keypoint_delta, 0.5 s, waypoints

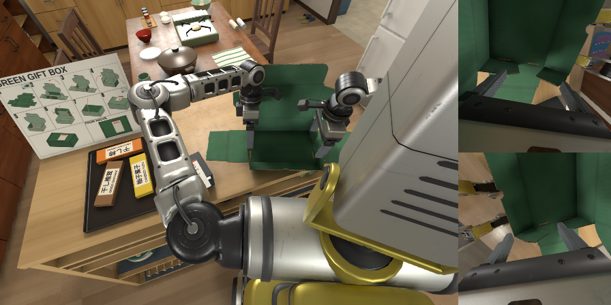R 246 537 417, -7 99 7, 5 -7 100, 90. L 41 563 478, -1 97 -23, -5 -23 -97, 110. Base. Camera 662, -4 81 58, 100 5 0

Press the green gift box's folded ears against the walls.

R519533506517504511517494510 L500503502500497493500502501 B500500500
